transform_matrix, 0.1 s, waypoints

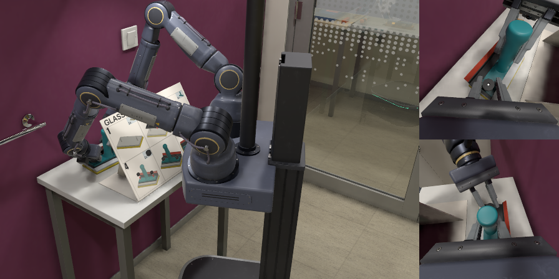R 509 -88 888, 33 63 -70, 89 -46 0, 30. L 541 -36 845, 0 -71 -70, -100 0 0, 30. Base. Camera -120 1331 1741, 14 -86 -49, -99 -17 1
right matrix: 0.318 0.890 0.328 0.509 0.624 -0.456 0.635 -0.088 0.714 0.003 -0.700 0.888; gripper: 0.030
left matrix: 0.004 -1.000 0.001 0.541 -0.704 -0.004 -0.711 -0.036 0.711 0.002 -0.704 0.845; gripper: 0.030
base: 0.000 0.000 0.000

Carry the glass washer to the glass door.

right matrix: 0.317 0.891 0.325 0.509 0.627 -0.454 0.633 -0.088 0.712 0.003 -0.703 0.885; gripper: 0.000
left matrix: 0.109 -0.988 0.113 0.542 -0.675 -0.157 -0.721 -0.036 0.730 0.002 -0.683 0.846; gripper: 0.000
